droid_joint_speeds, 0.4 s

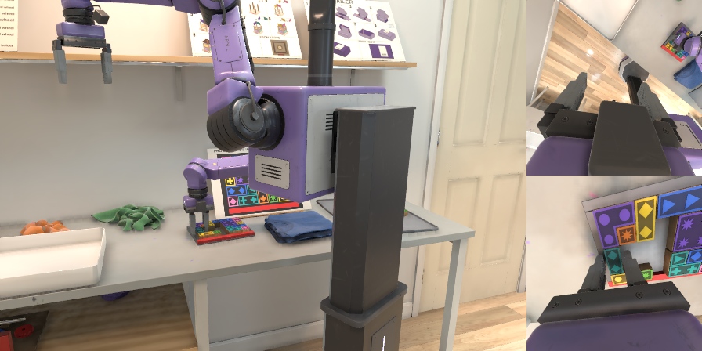R joints 56 -1 106 57 21 102 44, 521 47 30, 0 0 -100, -34 -94 0, 34. L joints 159 -16 -48 83 63 -114 -6, 442 408 539, 0 0 -100, 0 -100 0, 94. Torso joints 830. Base. Camera -539 753 526, 70 -67 -23, -69 -72 0

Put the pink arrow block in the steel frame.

[0.03, 0.11, 0.04, 0.23, -0.06, 0.18, -0.04, 0.63, 0.00, 0.00, 0.00, 0.01, 0.00, 0.01, -0.01, 0.00, 0.002, 0.000, 0.000, 0.000]
